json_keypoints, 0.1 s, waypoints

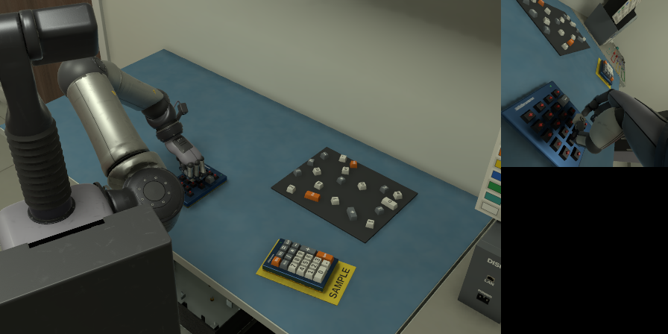R 379 -362 847, 0 0 -100, -94 -35 1, 5, tips 14 26 91, 15 50 92, 6 37 57, -9 35 51. Base. Camera -682 65 1787, 68 -38 -62, -48 -88 1
{"arm": {"points": [379.8, -361.2, 966.6, 391.0, -357.2, 846.6, 367.7, -366.0, 846.7], "thumb": [14.4, 25.7, 90.6], "index": [15.0, 49.7, 92.0], "middle": [5.5, 36.8, 57.5], "ring": [-8.6, 34.7, 51.3]}, "base": [0.0, 0.0, 0.000]}

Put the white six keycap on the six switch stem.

{"arm": {"points": [380.3, -360.8, 961.7, 389.0, -357.6, 841.6, 370.3, -364.6, 841.7], "thumb": [14.6, 28.4, 89.4], "index": [15.1, 46.5, 90.4], "middle": [5.5, 36.8, 57.4], "ring": [-8.6, 34.7, 51.2]}, "base": [0.0, -0.4, 0.001]}
